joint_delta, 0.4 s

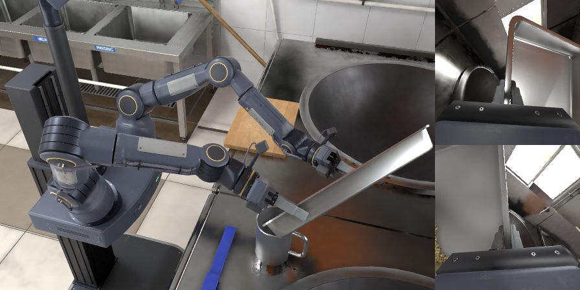R joints 11 24 23 89 72 -27 44, 691 -253 413, 94 -12 -32, 12 -76 64, 12. L joints -2 64 8 61 139 30 68, 820 39 282, 89 -45 3, -25 -44 86, 11. Torso joints 531. Camera 712 -892 1142, -24 72 -65, 95 30 -2

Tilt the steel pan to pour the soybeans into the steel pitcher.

R507492506525415484580488 L508494504515502534491489
